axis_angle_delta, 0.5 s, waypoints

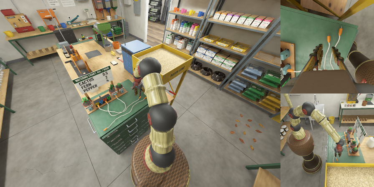R 588 -278 88, -1 1 -100, -96 -27 0, 34. Base. Camera 40 137 907, 50 -41 -76, -63 -77 0

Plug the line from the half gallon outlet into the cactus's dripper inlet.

position: -0.4 -1.0 0.0; rotation: -0.35 -0.04 -0.94 2.2
base: 0.0 0.0 0.0
